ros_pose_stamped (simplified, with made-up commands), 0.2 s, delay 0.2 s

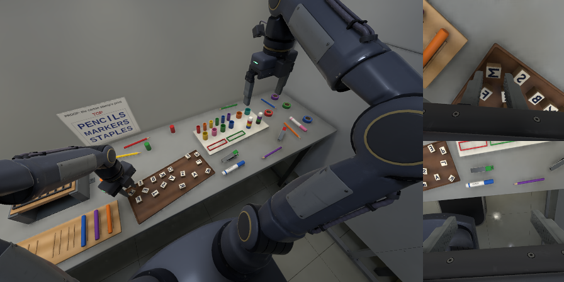R 336 -365 377, 0 0 -100, 0 -100 0, 110. L 418 134 52, 0 0 -100, 65 -76 0, 31. Base. Camera 41 -36 648, 58 -30 -76, -46 -89 0
right_pose: {position: {x: 0.3360, y: -0.3649, z: 0.3767}, orientation: {x: -1.000, y: 0.001, z: 0.001, w: 0.001}}
right_gripper: {position: 0.1100}
left_pose: {position: {x: 0.4179, y: 0.1336, z: 0.0516}, orientation: {x: -0.939, y: -0.344, z: 0.002, w: 0.001}}
left_gripper: {position: 0.0308}
base: {forward: 0.0000, left: 0.0000, turn_left: 0.000}

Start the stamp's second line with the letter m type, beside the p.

right_pose: {position: {x: 0.3361, y: -0.3650, z: 0.3767}, orientation: {x: -1.000, y: 0.001, z: 0.000, w: 0.001}}
left_pose: {position: {x: 0.4184, y: 0.1344, z: 0.0306}, orientation: {x: -0.939, y: -0.344, z: 0.002, w: 0.001}}
base: {forward: -0.0001, left: 0.0001, turn_left: 0.000}
